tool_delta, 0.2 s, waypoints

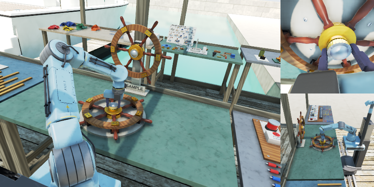R -81 577 899, 0 100 -1, -100 0 6, 53. Base. Camera 651, 4 48 88, 100 -8 0

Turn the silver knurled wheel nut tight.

R508502499500500542491 B500500500
